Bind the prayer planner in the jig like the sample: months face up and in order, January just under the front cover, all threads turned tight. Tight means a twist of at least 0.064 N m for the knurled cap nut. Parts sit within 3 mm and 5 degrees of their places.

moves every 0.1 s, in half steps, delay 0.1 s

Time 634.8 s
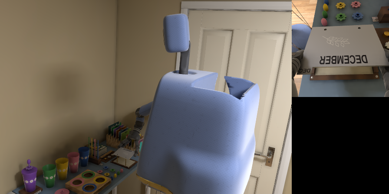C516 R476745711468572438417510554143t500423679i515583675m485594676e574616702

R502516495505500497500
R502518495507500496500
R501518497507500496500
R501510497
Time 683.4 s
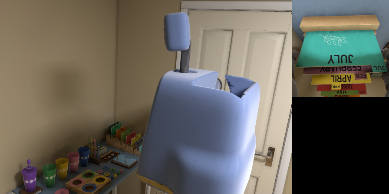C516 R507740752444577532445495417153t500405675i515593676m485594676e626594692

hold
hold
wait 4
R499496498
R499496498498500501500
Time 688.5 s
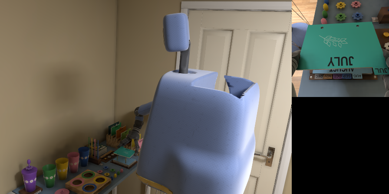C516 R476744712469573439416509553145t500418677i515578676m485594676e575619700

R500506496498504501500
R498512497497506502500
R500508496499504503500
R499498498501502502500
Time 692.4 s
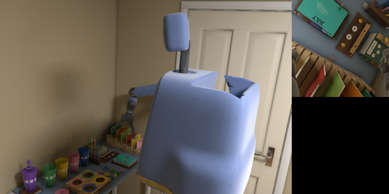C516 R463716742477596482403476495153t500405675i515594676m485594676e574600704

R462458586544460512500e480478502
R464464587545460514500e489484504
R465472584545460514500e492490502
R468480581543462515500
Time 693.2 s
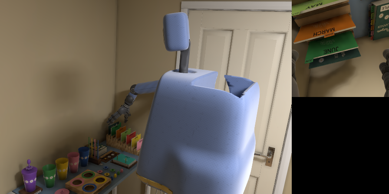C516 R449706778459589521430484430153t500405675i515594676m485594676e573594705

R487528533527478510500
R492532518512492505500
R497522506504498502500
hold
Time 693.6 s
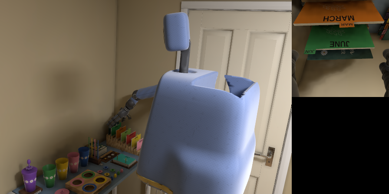C516 R445713787450582528445495417153t500405675i515594676m485594676e573598705

hold
hold
R496514498505500509500
R491532500508500514500
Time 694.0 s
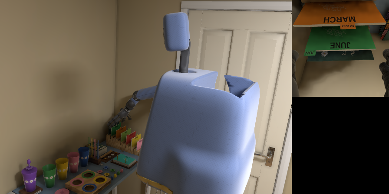C516 R445713787448581529445495417153t500405675i515594676m485594676e573599704

R492536502506500510500
R492532502
R493524499e473516497
R496514498
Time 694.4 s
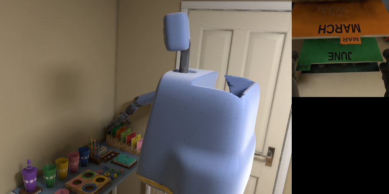C516 R443722788444577531445494417153t500405675i515594676m485594676e572604704

R501504497
hold
hold
hold
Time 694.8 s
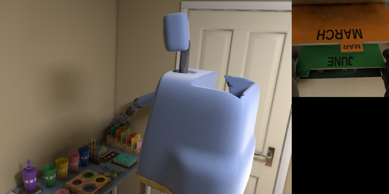C516 R443723788444576532445494417153t500405675i515594676m485594676e571605704

hold
hold
hold
R498494497
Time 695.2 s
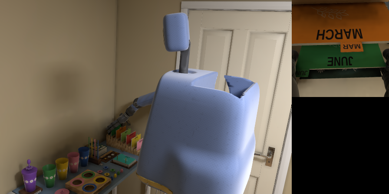C516 R442723788444576532445494417153t500405675i515594676m485594676e571605704

hold
R501494497
hold
hold
hold
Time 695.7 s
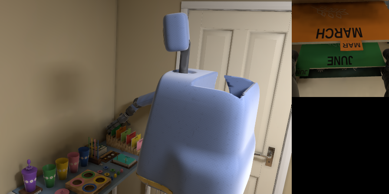C516 R442723788444576532445494417153t500405675i515594676m485594676e571605704

Rt500497498i500496500
hold
Rt500499499i500495501
Rt500503500i500493501
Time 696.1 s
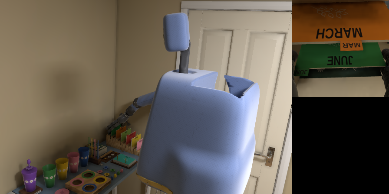C516 R442723788444576532445494417153t500403674i515590677m485594676e571605704

Rt500504501i500493501
Rt500505501i500493501
Rt500505501i500493500
Rt500505501i500493500
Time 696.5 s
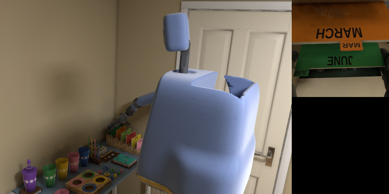C516 R442723788444576532445494417153t500406674i515583678m485594676e571605704

Rt500506501i500493500
Ri500492500
Rt500505501i500489501
Rt500506501i500487501
Rt500508502i500484502
Rt500511503i500481502
Rt500514504i500480502
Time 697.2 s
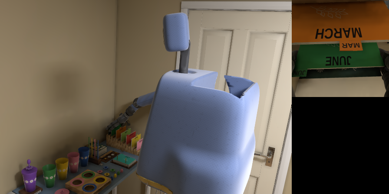C516 R442723788444576532445494417149t500413675i515575677m485594676e571605704

R503494498
hold
R502494496
Rt500508503i500493502
Rt500513504i500489502
R502482496t500517504i500485503
R500464496t500517505i500480503
R500436496t500518504i500480503
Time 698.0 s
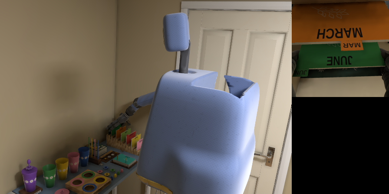C516 R443722788444576532444494417147t500416676i515577677m485594676e572605704

R502408496t500518504i500480503
R502386495497500499500
R501378490495502498500e512454505
R503396477483512494500
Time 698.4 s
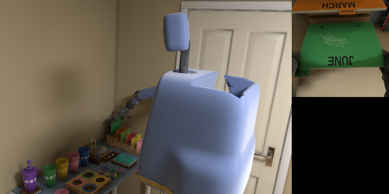C516 R443708788444576532444494417145t500419677i515579677m485594676e578597704

R509434463468526488500
R514470448457536485500
R522494437453538483500
R529508426452538484500
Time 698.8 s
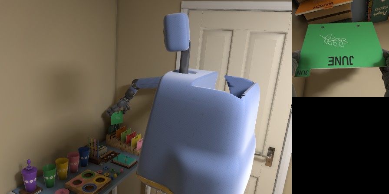C516 R445689781454585524430482431145t500419677i515579676m485594676e577590705

R534518418452540484500
R539528411452538484500e469506499
R542540405452538484500
R545550401452538484500
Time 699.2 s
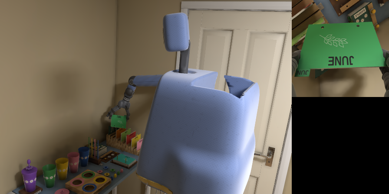C516 R451693766466594507414471459145t500419677i515579676m485594676e573589705

R544558399452538484500
R545564401452538484500
R546570403450538485500
R545574405450538485500
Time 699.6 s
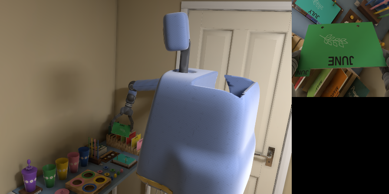C516 R460704745474595482404473496145t500419677i515579676m485594676e574596705

R544576411450538485500e494550494
R541578419452538484500
R537578428453538486500
R532578438456534488500
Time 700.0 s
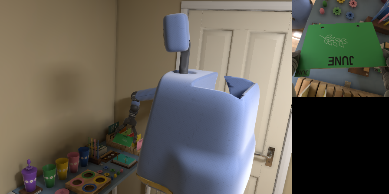C516 R471723723475585454407492535145t500419677i515579676m485594676e576606703

R525580451467526491500
R518570462481516495500
R510550478492508498500
R506528490
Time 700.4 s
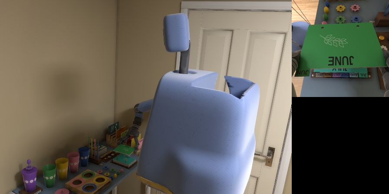C516 R475738713470574440415508552145t500419677i515579676m485594676e576618701

R503510494
hold
hold
hold
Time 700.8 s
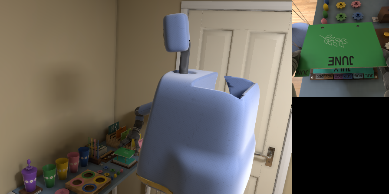C516 R476744711469573439416510554145t500419677i515579676m485594676e576620700

hold
R498498497
hold
hold
hold
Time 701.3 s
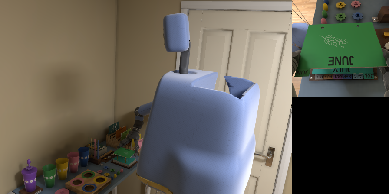C516 R476744711469573439416510554145t500419677i515579676m485594676e575621700

R501504497498502504500
R501512497497504506500
R502508499
hold
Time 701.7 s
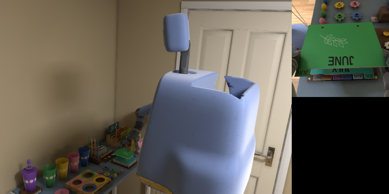C516 R476746711467572439417509555145t500419677i515579676m485594676e576622700

hold
R500496496
hold
R501498497
R501500497498500501500
R500506496
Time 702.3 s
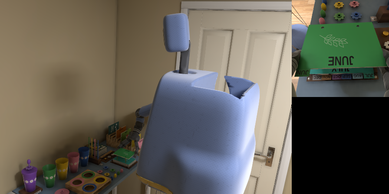C516 R476746712466572439417508555145t500419677i515579676m485594676e576623700

R500510496
R501510497505500497500
R501510497509500495500
R501508497510500494500
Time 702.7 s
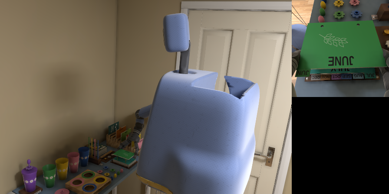C516 R475749712467572439417508555145t500419677i515579676m485594676e575624699

R500508496510500494500
R500504496
hold
R501498497502502499500
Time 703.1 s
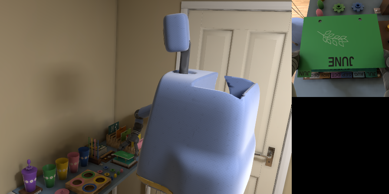C516 R475751711470577443417508555145t500419677i515579676m485594676e575624699

Re488500500
hold
hold
R501484497497500502500
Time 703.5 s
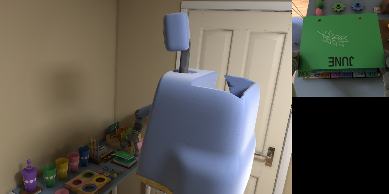C516 R475751712470577444417508556145t500419677i515579676m485594676e575623699

R501470497491500505500
R502464499490500506500
R501466497491500505500
R501478497495500503500
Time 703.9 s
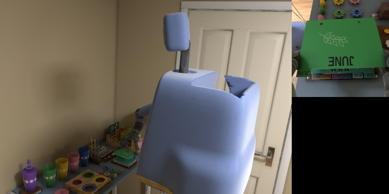C516 R475747712467573440417508555145t500419677i515579676m485594676e576622700

hold
hold
R502500495505500497500
R502502496510500494500
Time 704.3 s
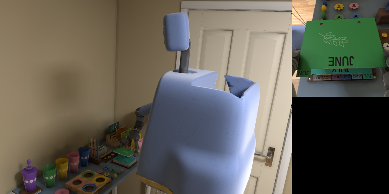C516 R475744712466571438417508555145t500419677i515579676m485594676e576621700

R502504496511500491500
R502504495511500491500
hold
hold
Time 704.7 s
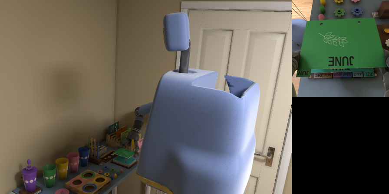C516 R476746711471578444417509556145t500419677i515579676m485594676e577620700

hold
R502500499501498502500
R502504499
R501508497
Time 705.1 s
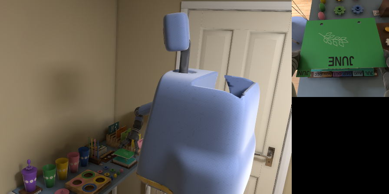C516 R476747712471578445417508555145t500419677i515579676m485594676e577620700

R501510497502500499500
R501510497507500496500
R502508495512500493500
R502506495514500492500
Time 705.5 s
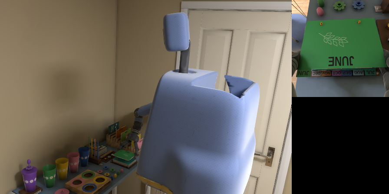C516 R476750712472580446417508555145t500419677i515579676m485594676e576621700

R501504497514500492500
R501502497
hold
hold
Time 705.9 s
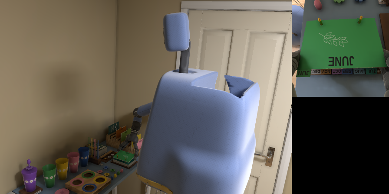C516 R476751712476585453417507556145t500419677i515579676m485594676e577620700

hold
Rt500499500i500489502
Rt500501500i500500501
Rt500499500i500502500m500502499
R501492497t500499501i500503500m500503498
R501476497t500497501i500502500m500505497
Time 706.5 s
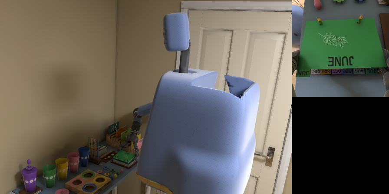C516 R476752712476585453417508556148t500417676i515580676m485594676e577620700

R500456500503498501500t500492500i500510500m500508495e506476506
R498438513514486504500t500491498i500511500m500505496
R497426527526474508500i500509499m500501499
R493426536534464511500t500497499i500503500m500497502
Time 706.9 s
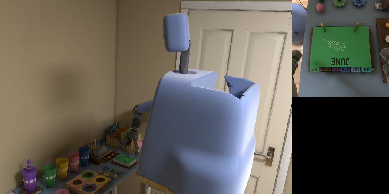C516 R476744713477587456415504552153t500409676i515591676m485601672e580615701

R492434543538460511500m500495504
R492438551541460511500t500499500i500499501m500494504
R494440559541460511500m500495503
R492442562539458512500
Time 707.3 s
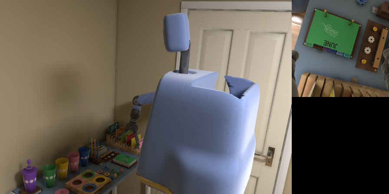C516 R475731722479594473405487529153t500405675i515595676m485598674e585605703

R492446567539458512500
R491448569541460511500
R490452572541460511500e522474499
R492460571541460511500
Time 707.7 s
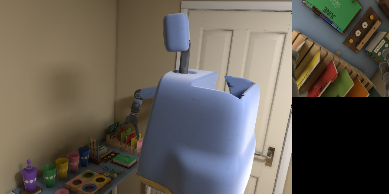C516 R472718740475597498404475487153t500405675i515594677m485594676e590599703

R491466569540460514500
R492474567540460514500
R495484565540460514500
R496494558542460513500
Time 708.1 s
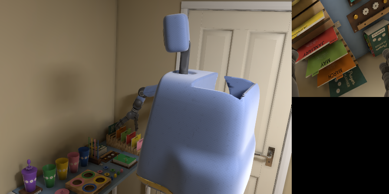C516 R471711755466593515414476455153t500405675i515594677m485594676e597596702

R497504552540460514500
R497520543537462513500
R498534538535468512500
R499540523521482509500
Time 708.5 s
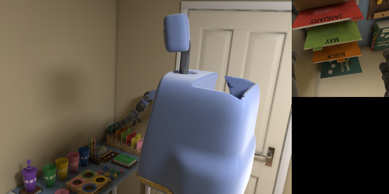C516 R469712770450582529438489422153t500405675i515594677m485594676e603597700

R502538508507494505500
R502522499
hold
hold
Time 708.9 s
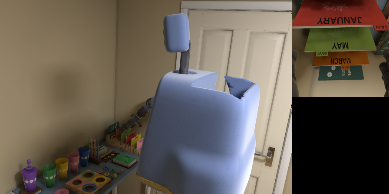C516 R469720774445577531445495416153t500405675i515594677m485594676e602600700

R501496497
hold
R497506499
R491522500
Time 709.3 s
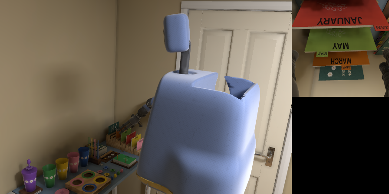C516 R469720774444577532445495417153t500405675i515594677m485594676e602600700

R488530502501500502500e466516505
R488530502
R492524502
R497518499
